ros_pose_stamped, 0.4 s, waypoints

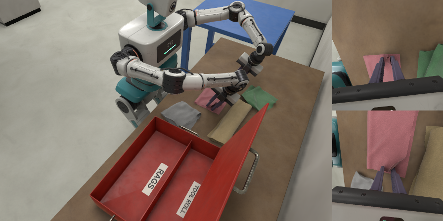R 438 -30 22, -37 0 -93, 93 -1 -37, 22. L 449 237 21, -36 0 -93, 93 -1 -36, 22. Base. Camera 704 -803 904, -38 53 -76, 81 59 1
right_pose: {position: {x: 0.4382, y: -0.0298, z: 0.0216}, orientation: {x: -0.698, y: -0.691, z: 0.136, w: 0.133}}
right_gripper: {position: 0.0224}
left_pose: {position: {x: 0.4486, y: 0.2372, z: 0.0210}, orientation: {x: -0.697, y: -0.693, z: 0.132, w: 0.129}}
left_gripper: {position: 0.0217}
base: {forward: 0.0000, left: 0.0000, turn_left: 0.000}

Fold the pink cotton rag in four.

right_pose: {position: {x: 0.4507, y: -0.0296, z: 0.0408}, orientation: {x: -0.697, y: -0.691, z: 0.135, w: 0.132}}
left_pose: {position: {x: 0.4610, y: 0.2367, z: 0.0398}, orientation: {x: -0.696, y: -0.694, z: 0.132, w: 0.128}}
left_gripper: {position: 0.0218}
base: {forward: -0.0001, left: 0.0000, turn_left: 0.000}
